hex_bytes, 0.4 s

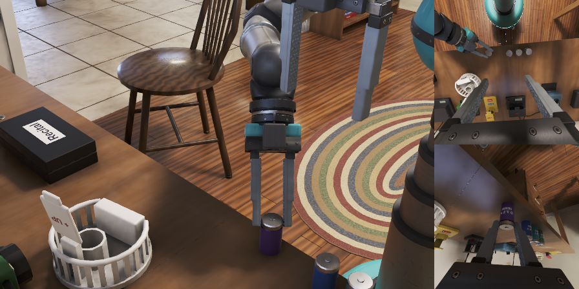R 80 505 590, -2 77 -64, 100 0 -3, 33. L 111 251 493, 0 100 0, 71 0 -70, 80. Camera 564, 0 54 84, 100 0 0

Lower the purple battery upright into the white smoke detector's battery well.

7B37F97A3800800800FEF800800800800800800000
